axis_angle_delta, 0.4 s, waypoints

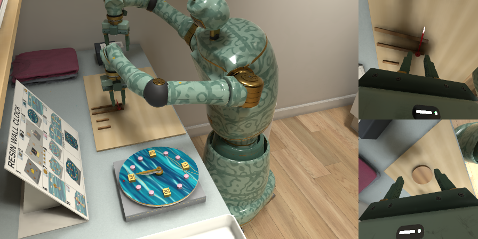R 502 -321 164, 1 0 -100, -92 40 -1, 80. L 557 -50 50, -1 1 -100, -100 0 1, 31. Base. Camera 675 1110 820, -25 -76 -60, -95 31 1

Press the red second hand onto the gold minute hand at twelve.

right position: 0.0 0.0 0.0
left position: 0.1 0.1 -0.6; rotation: -0.31 -0.30 0.90 0.1
base: 0.0 0.0 0.0
